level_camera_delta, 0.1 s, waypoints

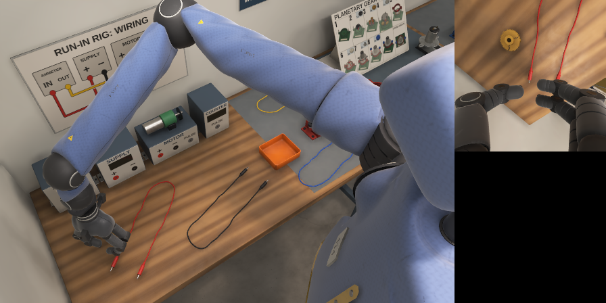R -381 1031 465, 0 100 -6, 98 -1 -19, 21, tips 0 -23 159, 15 21 160, -15 21 160. Base. Camera 1142, -2 79 62, 100 3 0

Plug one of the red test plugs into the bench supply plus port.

R500541500498502500501t500500500i500500501m500500501 B500500500
